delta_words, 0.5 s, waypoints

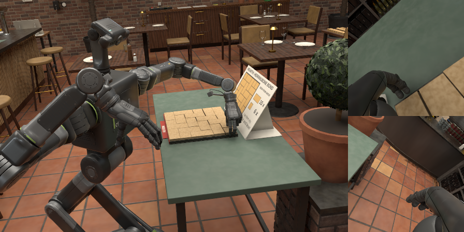R -134 434 806, 0 100 0, 100 0 -7, 96, tips 15 -12 123, 21 106 124, 4 106 125, -13 107 122, -28 104 102. L 238 745 1476, -2 99 16, -12 -16 98, 63, tips 15 -7 125, 24 -86 125, 7 -85 125, -10 -40 61, -22 -40 55. Base. Camera 783, -3 41 91, 100 7 0

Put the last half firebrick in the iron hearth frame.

R right 0 tipaway 0 L left 6 up 39 near 3 tipnear 2 open 24t500513500i500486500m499486500r500501503l501501505 B500500500
